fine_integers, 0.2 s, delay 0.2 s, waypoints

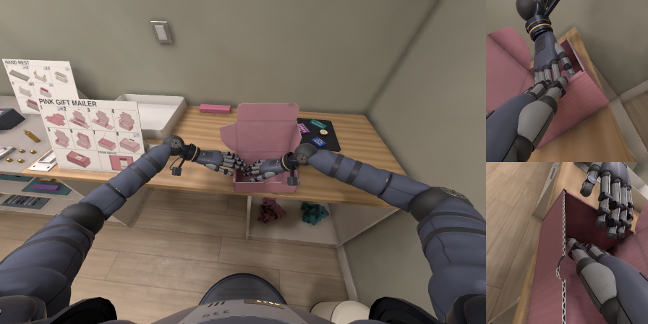R 515 -100 803, -1 0 -100, 37 93 0, 30, tips 56 104 74, 27 143 97, 4 153 102, -17 145 97, -40 123 85. L 538 87 828, 1 -27 -96, -5 96 -27, 29, tips 56 -104 74, 27 -143 97, 4 -153 102, -18 -145 98, -40 -123 85. Base. Head 0 49. Camera 128 0 1374, 66 0 -75, 0 -100 0
51471,-10043,80276,-5888,-30784,42,2953,5583,10365,7433,2684,14318,9728,435,15319,10195,-1732,14495,9746,-3990,12286,8494,53811,8720,82820,-730,31046,-4275,2940,5561,-10376,7444,2691,-14331,9685,447,-15300,10208,-1756,-14463,9780,-3964,-12281,8492,0,0,0,-14,8488

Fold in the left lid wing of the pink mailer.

51474,-7843,79076,-6228,-30730,1,2921,5547,10382,7384,2671,14291,9761,428,15333,10179,-1715,14509,9727,-3995,12283,8498,53811,8720,81620,-732,31046,-4260,2941,5608,-10320,7490,2700,-14384,9644,440,-15300,10207,-1762,-14461,9782,-4041,-12338,8454,2,-1,-4,-17,8488
